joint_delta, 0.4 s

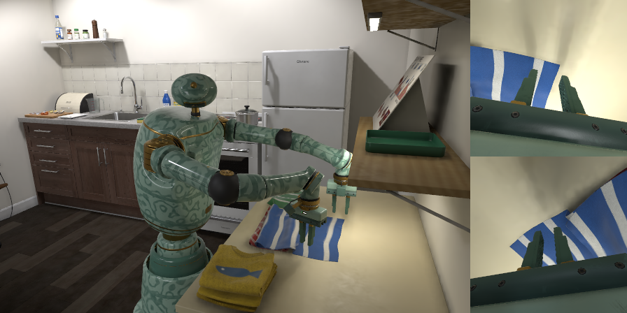R joints 97 29 -91 81 117 -102 16, 586 -159 819, -1 0 -100, -93 37 1, 18. L joints 97 11 -93 44 118 -99 -27, 673 144 806, 1 1 -100, 100 -1 1, 36. Torso joints 214. Base. Camera 728 -1173 1392, -34 90 -27, 94 35 -2

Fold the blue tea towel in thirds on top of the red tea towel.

R478380552248479479225518 L494494501490494506493500 B500500500
